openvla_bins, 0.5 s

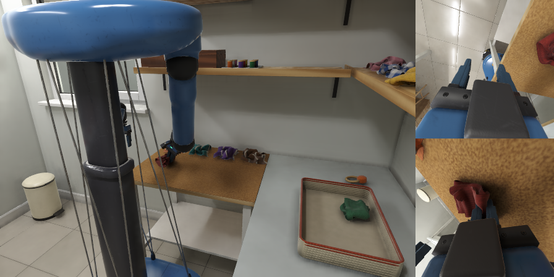R -235 129 1546, -32 79 53, 77 54 -34, 12. L -511 34 1532, 2 94 34, 97 6 -23, 60. Base. Camera 1460, -2 -94 -35

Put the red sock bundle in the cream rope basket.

131 112 120 138 122 141 17 128 128 128 128 128 128 163 128 128 128
